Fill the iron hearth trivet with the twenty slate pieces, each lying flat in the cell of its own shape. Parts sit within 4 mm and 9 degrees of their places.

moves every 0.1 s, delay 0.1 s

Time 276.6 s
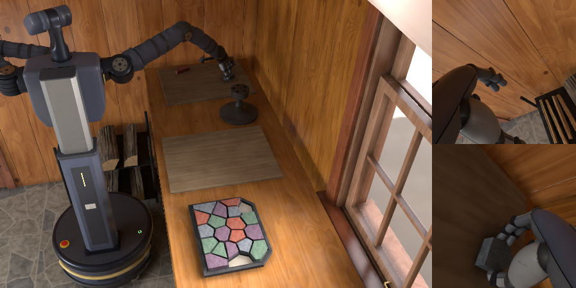C540 R523819782532595498506500600043t515516624i524573625m507575625r490540561l479540555e468723714 L311798735500600500534500406085t515503625i524403625m506403626r490460566l479461559e239739707

R491476485500491499500r500501497l500500498
R486483473500484500500
R481490463499478501500e514481460
R477494456499474500500r500501498l500501499e512483458
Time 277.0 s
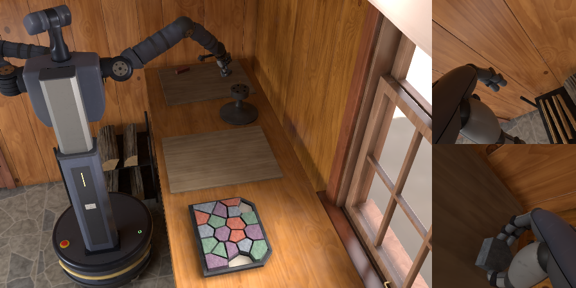C540 R516811772532595505483500599043t515516624i524573625m507575625r490541558l479540552e472711699 L311798735500600500534500406085t515503625i524403625m506403626r490460566l479461559e239739707

R474495452500471500500e509484458
R471496448500469501500e505485463
R471495446499467500500r500501499l500501499
R472496446499467500500
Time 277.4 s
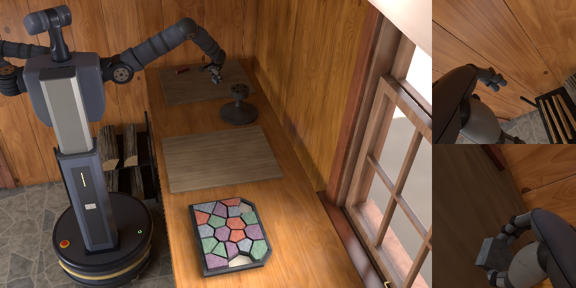C540 R504809751527594520441500581043t515516624i524573625m507575625r490542556l478542551e475705682 L311798735500600500534500406085t515503625i524403625m506403626r490460566l479461559e239739707

R472497446499467500500
R472498446499467500500
R473499447499467501500
R473500447499467501500
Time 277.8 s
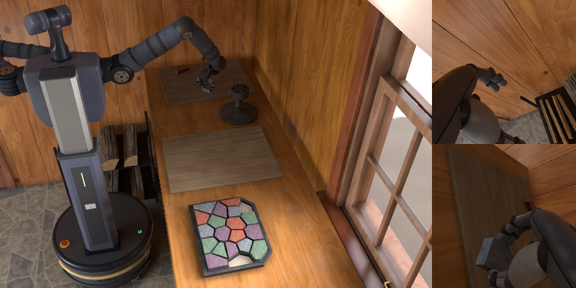C540 R493808731517594529413500549043t515516624i524573625m507575625r490542556l478542551e473701675 L311798735500600500534500406085t515503625i524403625m506403626r490460566l479461559e239739707

R473501447499467500500
R475501452499470500500
R479501459499475500500
R485502470499481500500
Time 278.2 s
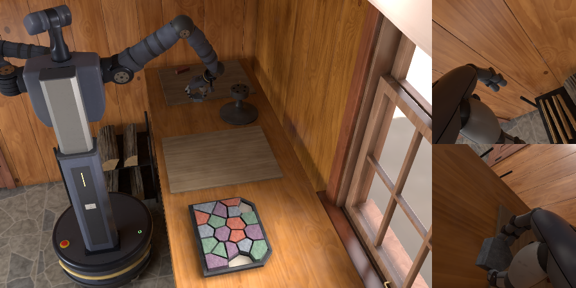C540 R481809710502594534400500506043t515516624i524573625m507575625r490542556l478542551e472697671 L311798735500600500534500406085t515503625i524403625m506403626r490460566l479461559e239739707

R491502481499487500500
R496502490499493500500
hold
R500500499499500500500
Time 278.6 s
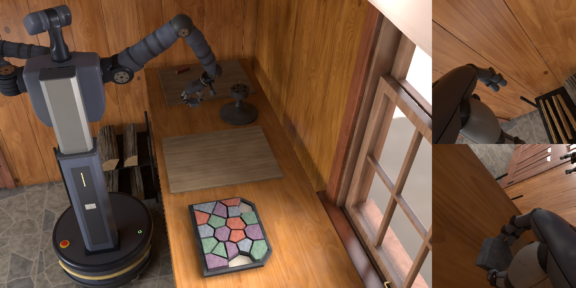C540 R477810703497594533401500489043t515516624i524573625m507575625r490542556l478542551e471696671 L311798735500600500534500406085t515503625i524403625m506403626r490460566l479461559e239739707

hold
hold
B499500500
B494500500
B487500500
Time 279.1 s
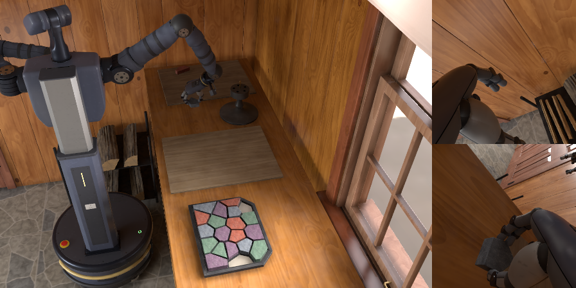C540 R477810703497595532401500489043t515516624i524573625m507575625r490542556l478542551e471696670 L311798735500600500534500406085t515503625i524403625m506403626r490460566l479461559e239739706

B480500500
B473500500
B467500500
B461500500
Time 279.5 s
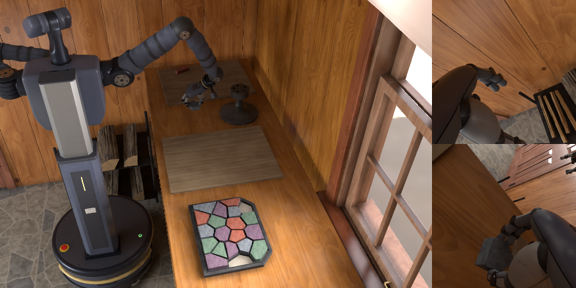C540 R479810693497595532401500489043t515516624i524573625m507575625r490542556l478542551e473696659 L313798725500600500534500406085t515503625i524403625m506403626r490460566l479461559e242739695

B456500500
B450500500
B446500500
B442500500
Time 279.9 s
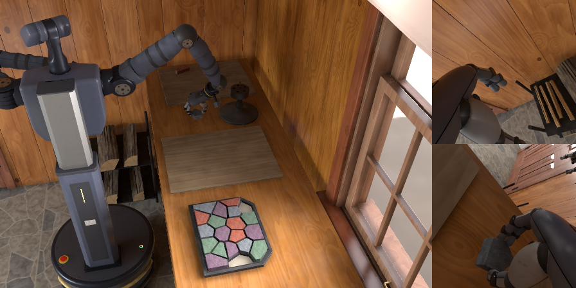C540 R483810673497595532401500489043t515516624i524573625m507575625r490542556l478542551e478696638 L317798705500600500534500406085t515503625i524403625m506403626r490460566l479461559e246739674

B438500499
B434500499
B432500500
B430500500
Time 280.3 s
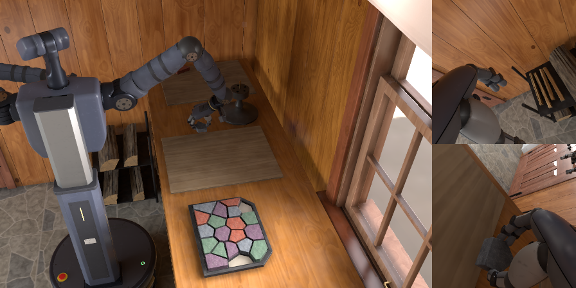C540 R489810646497595532401500489043t515516624i524573625m507575625r490542556l478542551e483696610 L322798678500600500534500406085t515503625i524403625m506403626r490460566l479461559e252739646

B429500500
B428500500
B427500500
B428500500
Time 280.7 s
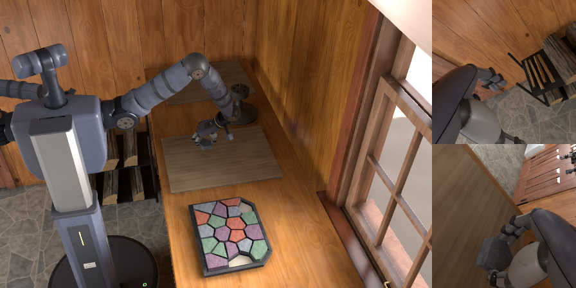C540 R495810615497595532401500489043t515516624i524573625m507575625r490542556l478542551e490696579 L329798647500600500534500406085t515503625i524403625m506403626r490460566l479461559e258739615

B429500500
R499499500 B431500500
B433500500
B437500500
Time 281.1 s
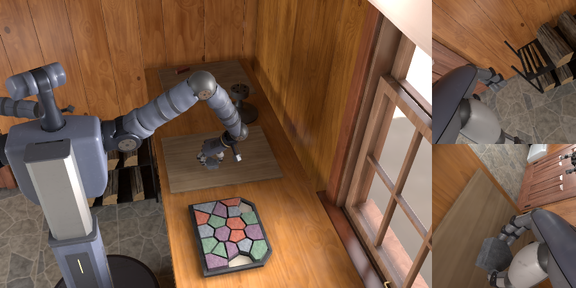C540 R501810585497595532401500489043t515516624i524573625m507575625r490542556l478542551e495696549 L335798617500600500534500406085t515503625i524403625m506403626r490460566l479461559e264739586

B440500500
B444500499
B448500499
B453500500
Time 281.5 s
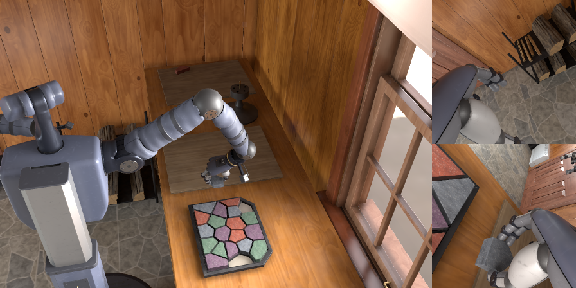C540 R506810559497594533401500490043t515516624i524573625m507575625r490542556l478542551e500696525 L340798592500600500534500406085t515503625i524403625m506403626r490460566l479461559e269739561

B458500500
B464500500
B471500500
B477500500
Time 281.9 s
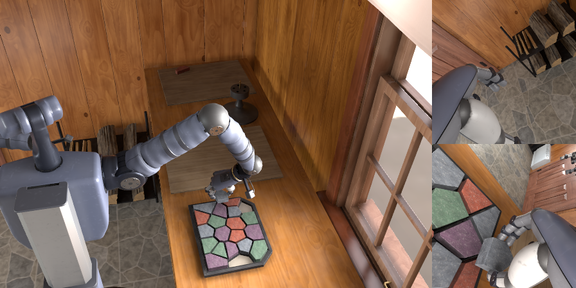C540 R510810542497594533401500490043t515516624i524573625m507575625r490542556l478542551e504696509 L344798574500600500534500406085t515503625i524403625m506403626r490460566l479461559e272739545

B483500500
B490500500
hold
hold
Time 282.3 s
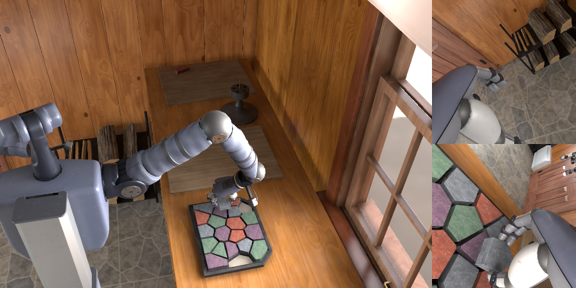C540 R511810535497594533401500490043t515516624i524573625m507575625r490542556l478542551e505696504 L345798568500600500534500406085t515503625i524403625m506403626r490460566l479461559e273739541

R500500502
R506499501
R514499502
R527501505
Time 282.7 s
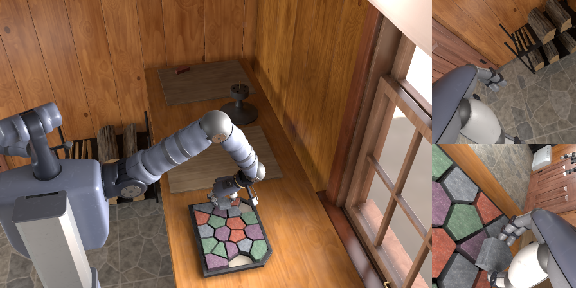C540 R513810537497595532401500490043t515516624i524573625m507575625r490542556l478542551e505697505 L345798569500600500534500406085t515503625i524403625m506403626r490460566l479461559e273739541

R537504509
R538507509t500514498i500493499m499493499r499501500
R533508508
R523506505500500500500
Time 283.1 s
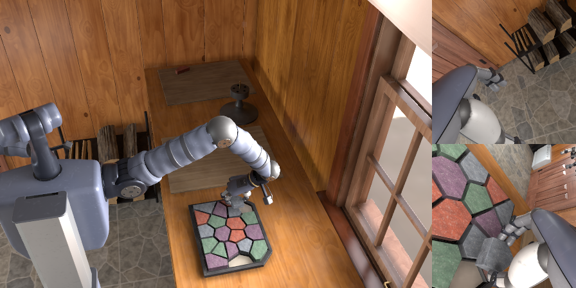C540 R527812540496595532401500489043t515516624i524573625m506575625r490543556l478542551e511707508 L345798569500600500534500406085t515503625i524403625m506403626r490460566l479461559e273739541

R513504503
R506502501
hold
hold
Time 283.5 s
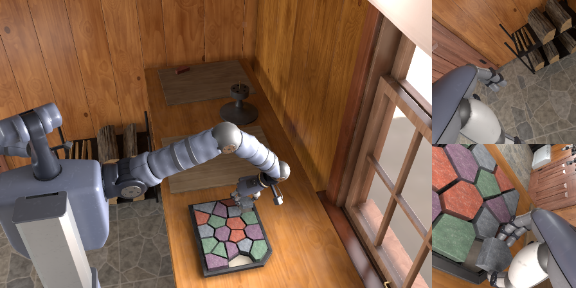C540 R533814541496595532401499489043t515516624i524573625m506575626r489543556l478542551e512710509 L345798569500600500534500406085t515503625i524403625m506403626r490460566l479461559e273739541

hold
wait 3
R500499499
hold
hold
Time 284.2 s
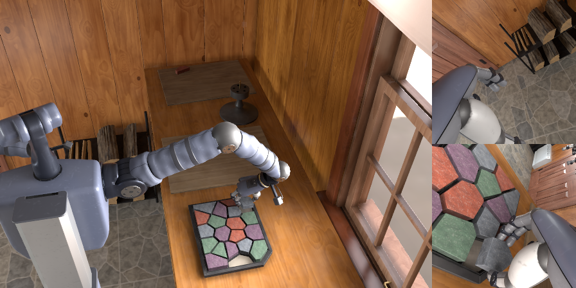C540 R533814541496595532401500489043t515516624i524573625m506575626r489543556l478542551e512710509 L345798569500600500534500406085t515503625i524403625m506403626r490460566l479461559e273739541

hold
R500503499499500502500
R500506499498500503500
R501508499
R501506500
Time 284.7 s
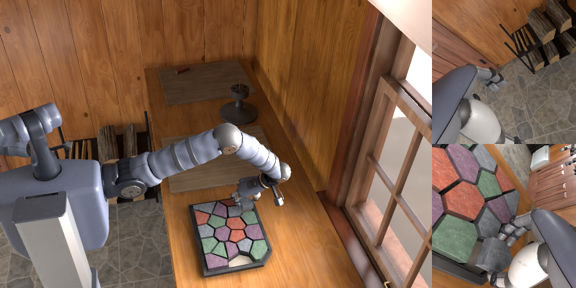C540 R533815541494595531401497490043t515516624i524573625m506575626r489543556l478542551e513713510 L345798569500600500534500406085t515503625i524403625m506403626r490460566l479461559e273739541

R500503500
hold
hold
hold
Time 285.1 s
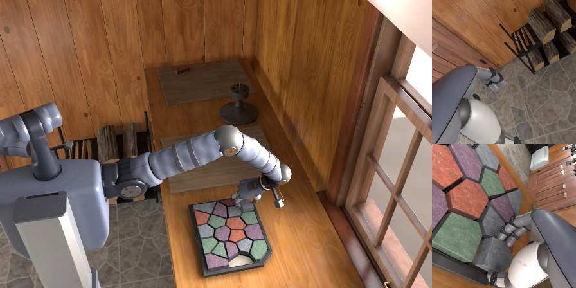C540 R533817541494595531401497490043t515516624i524573625m506575626r489543556l478542551e513714510 L345798569500600500534500406085t515503625i524403625m506403626r490460566l479461559e273739541

R500501500t501510499i499495499m500495499
Rt500503500i500498500m500498500
Rt500499500i500501500m500501500
R500498499t500498500i500502500m500502500
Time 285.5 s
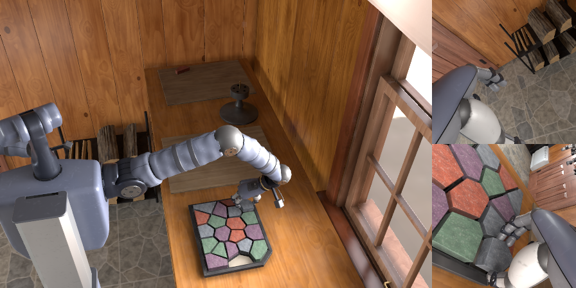C540 R533817541494595531401497490045t515514624i525573626m506575626r489543556l478542551e513714510 L345798569500600500534500406085t515503625i524403625m506403626r490460566l479461559e273739541

R500497499t500497500i500504500m500504500
R499496500t500494500i500509500m500508500r500499502l500499501
R499494500t500494500i500510500m500509500r500497503l500499503
R499492501r501497505l500499504
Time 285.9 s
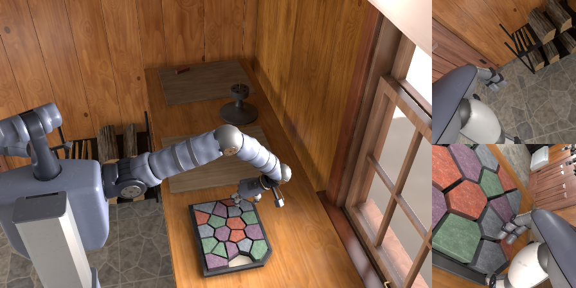C540 R533816540494595531401497490058t515509624i524582626m506583626r490542558l478541552e513712510 L345798569500600500534500406085t515503625i524403625m506403626r490460566l479461559e273739541

R496489507499503500500t500499500i499503500r500499506l501498506
R492487515498506500500r500500505
R484488529496512500500l501500502
R477491542495518500500r500500502l500500502
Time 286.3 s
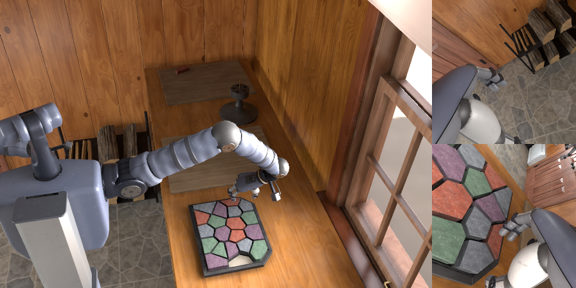C540 R529811547497596528400497500062t515508624i524585626m506586626r490540564l478540558e511708510 L345798568500600500534500406085t515503625i524403625m506403626r490460566l479461559e273739541

R473494550494521500500r500500502
R471495554493522500500
R471496555493523501500l501500501
R471496555494523502500
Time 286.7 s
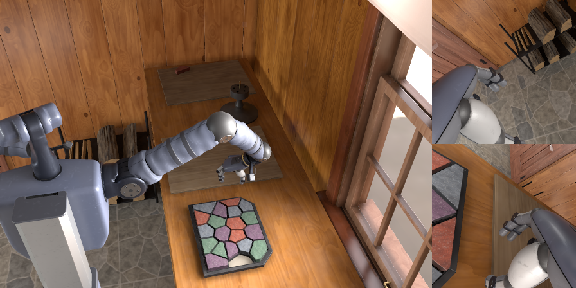C540 R518809570504598517405498532062t515508624i524585626m506586626r490540566l478539559e508703516 L345798569500600500534500406085t515503625i524403625m506403626r490460566l479461559e273739541

R471498555494523502500e491497525
R471500555494523503500e490499530
R472501555495523503500e489502531
R473502553496523503500e487503532
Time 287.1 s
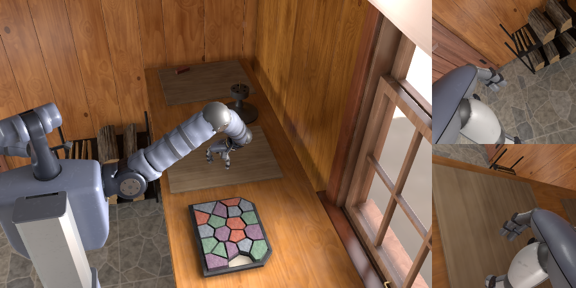C540 R505808593504600506422500562062t515508624i524585626m506586626r490540566l479539560e503703529 L345798569500600500534500406085t515503625i524403625m506403626r490460566l479461559e273739541

R476503546496520504500e487504530
R481503538497516503500
R488503527499511502500
R493503516500507501500
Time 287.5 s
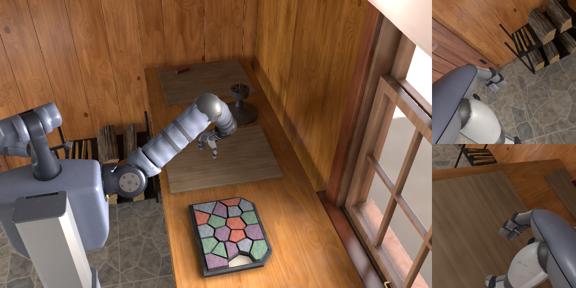C540 R496810610500600500439501579062t515508624i524585626m506586626r490540566l479539560e498705541 L345798569500600500534500406085t515503625i524403625m506403626r490460566l479461559e273739541

R497501507500503501500
hold
hold
hold
